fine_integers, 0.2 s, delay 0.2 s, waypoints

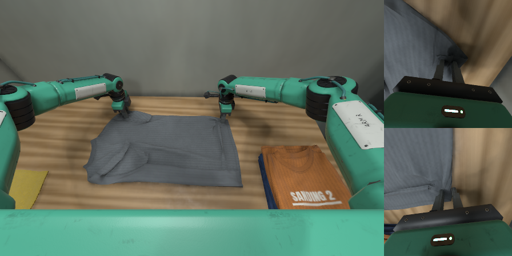R 681 -159 814, -12 -1 -99, 99 0 -12, 20. L 714 350 817, 0 0 -100, 100 -1 0, 20. Base. Head 0 54. Camera 129 1 1510, 58 0 -82, 0 -100 0
68123,-15949,81445,-21649,-21586,1399,2026,71372,35047,81702,-22284,-22102,-4,1979,0,0,0,1,9490

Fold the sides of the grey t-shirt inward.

67586,-15899,81254,-21394,-21320,1901,1138,71292,35046,81501,-22183,-22196,50,1123,57,-44,1,8,9490
